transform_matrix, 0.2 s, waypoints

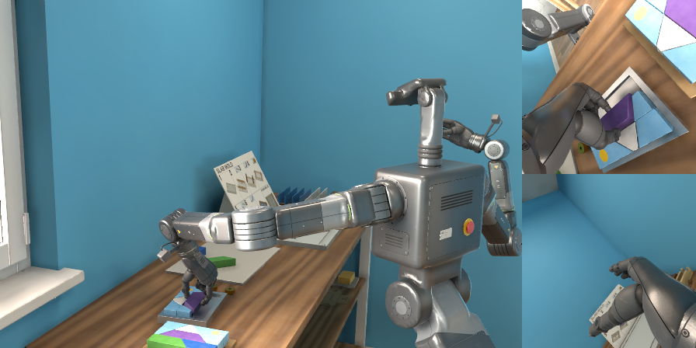R 282 -398 461, 63 77 8, 73 -62 29, 96, tips 15 -12 123, 21 106 124, 4 106 125, -13 107 122, -28 104 102. L 353 522 43, 38 -2 -93, 76 58 30, 19, tips 15 -24 124, 15 -70 125, 7 -45 63, -10 -43 56, -22 -42 51. Base. Camera -971 1384 736, 76 -62 -21, -63 -78 2
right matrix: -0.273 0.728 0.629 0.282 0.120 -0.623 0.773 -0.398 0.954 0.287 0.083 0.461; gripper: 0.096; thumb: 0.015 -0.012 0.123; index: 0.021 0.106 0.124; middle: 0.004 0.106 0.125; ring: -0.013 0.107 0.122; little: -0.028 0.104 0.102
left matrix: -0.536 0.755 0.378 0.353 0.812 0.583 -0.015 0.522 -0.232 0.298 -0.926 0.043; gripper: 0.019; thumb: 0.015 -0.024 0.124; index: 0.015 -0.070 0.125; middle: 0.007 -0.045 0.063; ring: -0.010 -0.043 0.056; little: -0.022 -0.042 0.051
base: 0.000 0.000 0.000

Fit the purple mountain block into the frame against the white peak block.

right matrix: -0.272 0.728 0.630 0.282 0.119 -0.624 0.773 -0.398 0.955 0.286 0.083 0.461
left matrix: -0.535 0.755 0.379 0.360 0.812 0.583 -0.015 0.527 -0.232 0.299 -0.925 0.045; gripper: 0.020; thumb: 0.015 -0.023 0.124; index: 0.016 -0.071 0.125; ring: -0.010 -0.042 0.056
